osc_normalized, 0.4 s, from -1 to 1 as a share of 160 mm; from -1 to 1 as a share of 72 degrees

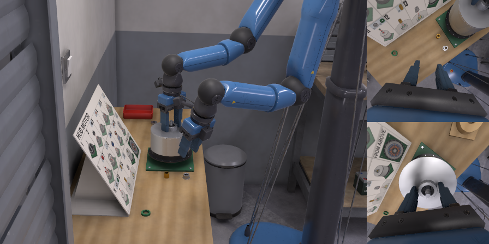R 518 101 141, 0 0 -100, -71 -71 1, 52. L 464 345 173, 24 -25 -94, -72 -69 0, 42. Base. Camera 523 1634 838, -3 -91 -41, -100 2 3

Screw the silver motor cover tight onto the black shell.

[0.001, 0.001, 0.002, 0.000, 0.000, 0.003, 0.74, 0.000, 0.000, 0.000, 0.000, 0.000, 0.000, 0.11, 0.000, 0.000, 0.000]
